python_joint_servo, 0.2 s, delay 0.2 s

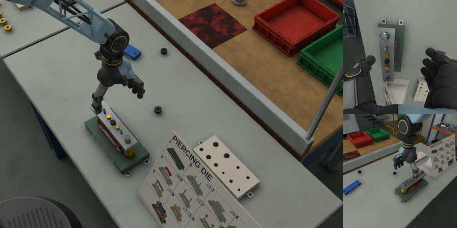R joints 6 27 13 120 -11 37 2, 597 41 1038, -5 -2 -100, 97 22 -5, 129, tips 0 -78 177, 30 75 178, 0 74 178, -30 75 178. Torso joints 607. Base. Camera 389 -820 2118, 26 54 -80, 90 -43 0
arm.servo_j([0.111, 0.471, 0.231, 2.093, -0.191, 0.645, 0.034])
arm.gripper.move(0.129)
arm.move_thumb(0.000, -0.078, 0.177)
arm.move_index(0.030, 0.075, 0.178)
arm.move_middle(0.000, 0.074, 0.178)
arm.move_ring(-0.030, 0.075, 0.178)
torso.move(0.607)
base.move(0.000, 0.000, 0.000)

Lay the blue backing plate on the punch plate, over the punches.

arm.servo_j([-0.044, 0.554, 0.241, 1.957, -0.209, 0.683, 0.143])
arm.gripper.move(0.103)
arm.move_thumb(0.000, -0.068, 0.176)
arm.move_index(0.030, 0.057, 0.178)
arm.move_middle(0.000, 0.056, 0.178)
arm.move_ring(-0.030, 0.058, 0.178)
